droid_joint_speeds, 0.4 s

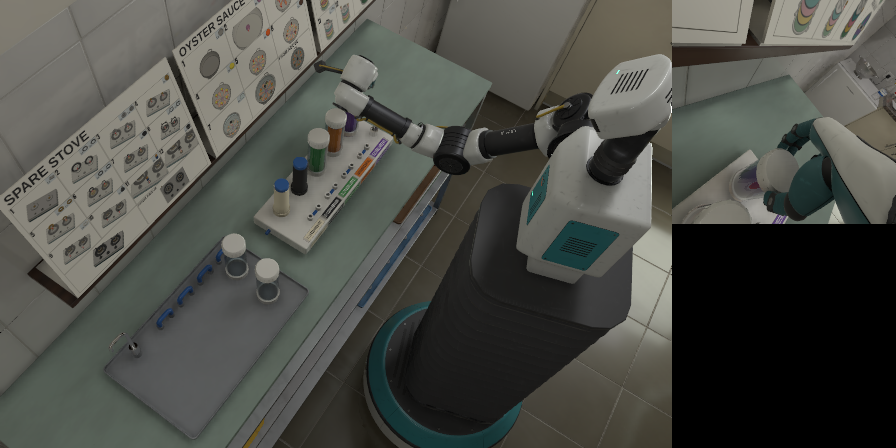R joints 37 8 73 -31 -102 73, 536 -396 194, 0 1 -100, 7 -100 -1, 51, tips 15 13 124, 24 79 125, 7 79 125, -10 43 56, -22 42 51. Torso joints 452. Base. Camera 352 785 1485, 8 -51 -86, -96 -27 8

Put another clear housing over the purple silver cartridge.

[0.32, -0.03, -0.58, -0.04, -0.30, 0.81, 0.62, 0.000, 0.000, 0.000, 0.000, 0.000, 0.000, 0.000, 0.000, 0.000, 0.000, 0.000, 0.000, 0.000, 0.000, 0.000, 0.000, 0.000, 0.000, 0.000]
